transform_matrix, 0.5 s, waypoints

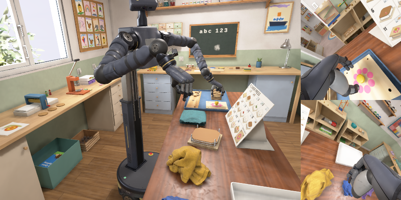R 578 -446 374, 0 -1 -100, 100 0 0, 0, tips 21 44 80, 17 48 125, 6 43 74, -10 40 66, -22 39 60. L 462 438 106, 0 1 -100, -94 -34 0, 50, tips 15 -14 125, 24 -79 125, 6 -79 125, -10 -40 66, -21 -39 59. Base. Camera 888 -1099 629, -55 76 -34, 82 57 -5
right matrix: 0.000 1.000 0.000 0.578 1.000 0.000 -0.006 -0.446 -0.006 0.000 -1.000 0.374; gripper: 0.000; thumb: 0.021 0.044 0.080; index: 0.017 0.048 0.125; middle: 0.006 0.043 0.074; ring: -0.010 0.040 0.066; little: -0.022 0.039 0.060
left matrix: 0.345 -0.939 -0.002 0.462 -0.939 -0.345 0.007 0.438 -0.007 0.000 -1.000 0.106; gripper: 0.050; thumb: 0.015 -0.014 0.125; index: 0.024 -0.079 0.125; middle: 0.006 -0.079 0.125; ring: -0.010 -0.040 0.066; little: -0.021 -0.039 0.059
base: 0.000 0.000 0.000

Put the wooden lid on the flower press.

right middle: 0.006 0.044 0.074; ring: -0.010 0.040 0.067
left matrix: 0.345 -0.939 0.002 0.463 -0.939 -0.345 0.002 0.438 -0.001 -0.002 -1.000 0.046; gripper: 0.049; thumb: 0.015 -0.015 0.125; index: 0.024 -0.079 0.126; ring: -0.010 -0.040 0.065
